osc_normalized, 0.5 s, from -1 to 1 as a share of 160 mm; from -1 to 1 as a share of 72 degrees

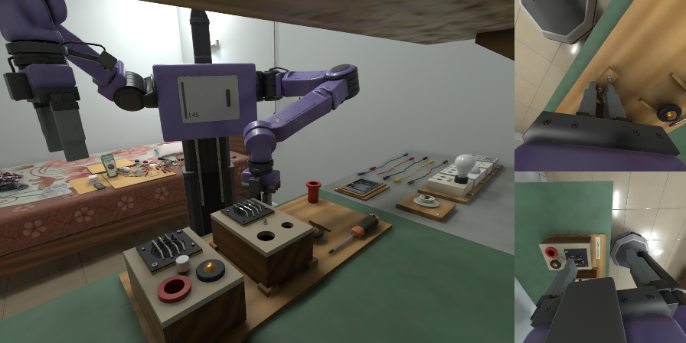R 542 -307 1096, 0 0 -100, -87 -50 0, 94. L 416 71 842, 0 0 -100, 68 74 0, 18. Camera 1036 -143 1184, -90 30 -32, 32 95 -4

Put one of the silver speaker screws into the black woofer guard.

[0.000, 0.000, 0.000, 0.000, 0.000, 0.000, -1.00, 0.000, -0.002, 0.129, 0.000, 0.000, 0.000, 0.99]
